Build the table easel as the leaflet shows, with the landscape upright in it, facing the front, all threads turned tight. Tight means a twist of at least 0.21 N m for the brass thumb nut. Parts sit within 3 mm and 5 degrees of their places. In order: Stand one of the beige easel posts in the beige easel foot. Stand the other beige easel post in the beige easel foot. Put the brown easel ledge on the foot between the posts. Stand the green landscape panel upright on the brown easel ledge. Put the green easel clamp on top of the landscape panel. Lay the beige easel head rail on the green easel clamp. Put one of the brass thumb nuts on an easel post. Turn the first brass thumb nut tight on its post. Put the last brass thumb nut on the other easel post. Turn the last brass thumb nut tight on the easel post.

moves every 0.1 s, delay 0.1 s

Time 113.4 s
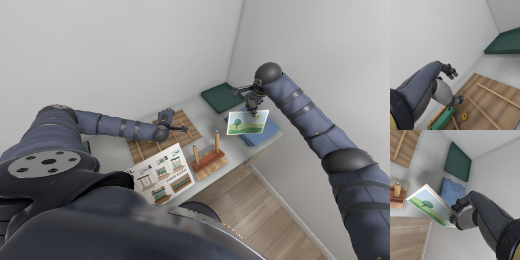C556 R562614350533590473493532595003t516537624i524555626m506555625r490543556l478542551e594584279 L461649372501590543506543410052t515486624i524420625m506420625r490460566l479461560e391580315 E522555

R466522468502486502500 L451522510491492500500
R465523470502486502500 L452523509491491500500
R465525473502487503500 L453524509491491499500e493492495
R465527477503488504500 L453524509491491499500e495493497
R465530482503488503500 L453525509491490499500e497496498
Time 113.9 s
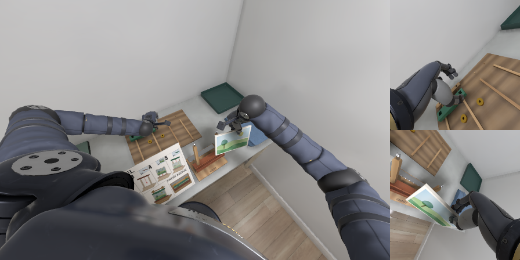C556 R543627334536592486466527590003t516537624i524555626m506555625r490543556l478542551e595596271 L435662377496596527521527406052t515486624i524420625m506420625r490460566l479461560e385575310 E522555

R465533488503489503500 L454527508490488498500
R467534495504491503500 L458529507490487497500
R470534501504492503500 L463529506490487497500
R476530505503494502500 L471527505491488497500
R483525508502497501500 L481524503493491497500
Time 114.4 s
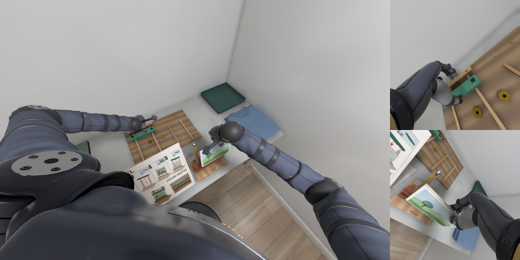C556 R525644330533594499449519584003t516537624i524555626m506555625r490543556l478542551e589606267 L412677381497600508542508409052t515486624i524420625m506420625r490460566l479461560e385576310 E522555

R490518508501498501500 L489519501496494498500
R495510506 L495513500498497500500
R498504503 L499507499
L501502499500500500500
R500500500
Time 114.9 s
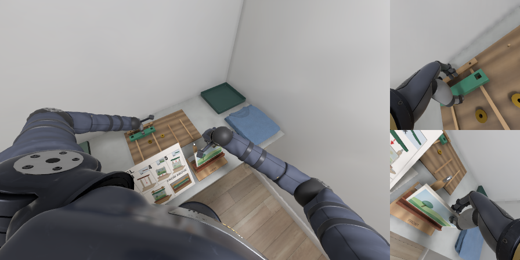C556 R520653333532595501445517582003t516537624i524555626m506555625r490543556l478542551e584609267 L406687381500600500551500414052t515486624i524420625m506420625r490460566l479461560e389580312 E522555

hold
hold
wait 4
R500500501
R499501503501500501500
R498501504t502517494
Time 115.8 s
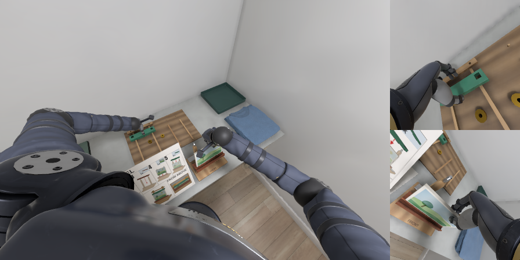C556 R520653334532595501445517582003t516537624i524555626m506555625r490543556l478542551e583609267 L406687381500600500551500414052t515486624i524420625m506420625r490460566l479461560e389580312 E522555

R498501503 L500500500
R498501503501500501500
R499502502
R500504500e502498501
R501505499e502498500
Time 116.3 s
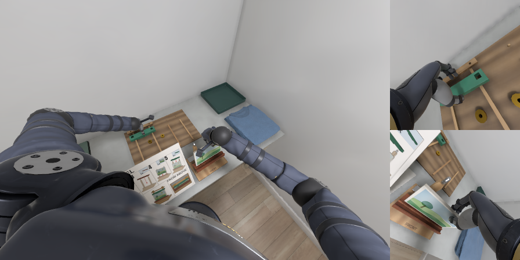C556 R519654335530595503445515582003t516537624i524555626m506555625r490543556l478542551e583609267 L406687381500600500551500414052t515486624i524420625m506420625r490460566l479461560e389580312 E522555

R501504499
R501504499
R501505499
R500504499
R500503499
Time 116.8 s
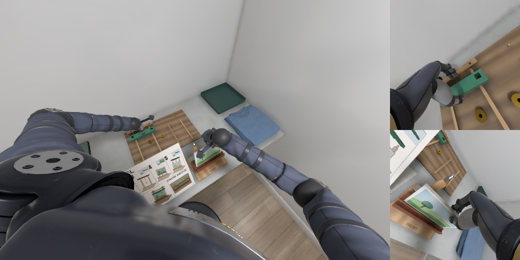C556 R519657335530595503445515582003t516537624i524555626m506555625r490543556l478542551e583609267 L406687381500600500551500414052t515486624i524420625m506420625r490460566l479461560e389581312 E522555

R500502499
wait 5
Rt501508497i499495498m500496498
Rt501500500i500499500m500499500
Rt500499500i500502500m500501500
Rt500498500i500503500m500503500
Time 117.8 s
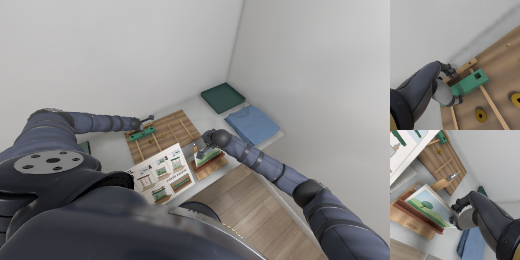C556 R519658335530595503445515582005t516536624i524556626m507555625r490543556l478542551e583610266 L406687381500600500551500414052t515486624i524420625m506420625r490460566l479461560e389581312 E522555

Rt500497500i500504500m500504500
Rt500492500i500509500m500509500r500499502l500499501
Ri500509500m500509500r500497503l501498505
Rr500498506l500499504
Ri499503500r500499504l501498504
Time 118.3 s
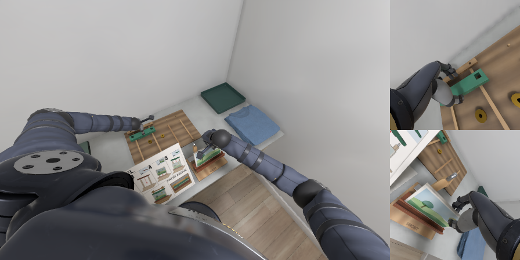C556 R519658335530595503445515582021t516529624i524565626m507564625r490541558l478540552e583610266 L406687381500600500551500414052t515486624i524420625m506420625r490460566l479461560e389581312 E522555

Rl501499504
Rr500500502l501500504
Rr500500502
Rr500500502
Rr500500502l500500501
Rr500500502
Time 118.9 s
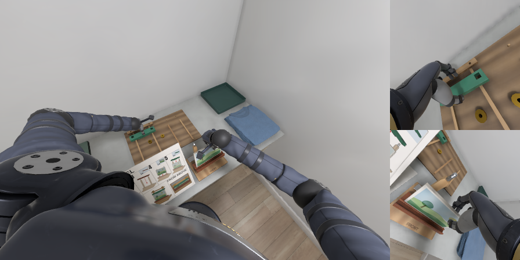C556 R519658335530595503445515582025t516527624i523567626m507567625r490540564l479539559e583610266 L406687381500600500551500414052t515486624i524420625m506420625r490460566l479461560e389581312 E522555

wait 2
L500502500t500497500i500501500m500501500
L500506500500499501500t501491499i500504500m500504499r500500498l500500498
L501511500t500496500i500502500m500502500r500500499l500500499
L501514500t500491499i499505500m500505499r500499498l500500498
L500515500t499504500i500500501m500500501r500500501l501500501
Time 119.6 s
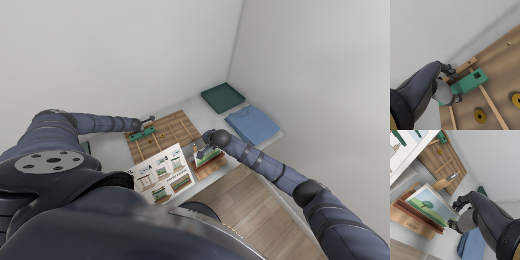C556 R519658335530595503445515582025t516527624i523567626m507567625r490540566l478539560e583610266 L406690381499600500551500414043t516480624i524422625m506422625r490460565l478461559e391583313 E522555

L500514499t500499500i500503500m500503500
L500510500t500503501i500505500m500504501
L501506500t500502501i500506500m500505500
L500503500i500505500m500505500
Lt500499500i500502500m500502500
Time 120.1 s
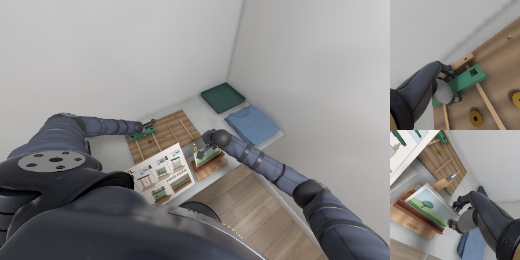C556 R519658335530595503445515582025t516527624i523567626m507567625r490540566l478539560e583610266 L406696381499600500551500414039t515481624i523428626m506427625r490460566l479461560e394587313 E522555

Lt501493499i500502499m500502499r500500499l500500499
Lt501486498i500504499m500504499r500500497l500500498
Lt501480496i499508498m500508497l500500497
L500499500t501482496i499509498r500500497
Lt501482496i499511498m500510497r500500497l501499497
